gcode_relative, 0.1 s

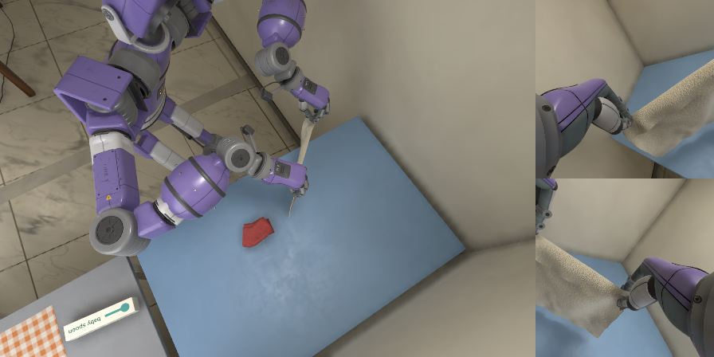R 548 -191 1033, 23 3 -97, 96 15 23, 0, tips 16 38 125, 21 52 126, 4 49 126, -12 47 122. L 539 24 1034, 16 0 -99, -99 -4 -16, 0, tips 15 -41 123, 21 -49 124, 4 -51 125, -13 -47 121. Base. Camera 560 -478 1785, -11 35 -93, 95 32 1

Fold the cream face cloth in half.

T1 G91 G1 X0.0 Y0.0 Z0.0 A0.0 B0.0 C0.0 S0.3
T2 G91 G1 X0.0 Y0.0 Z0.0 A0.0 B0.0 C0.0 S0.2
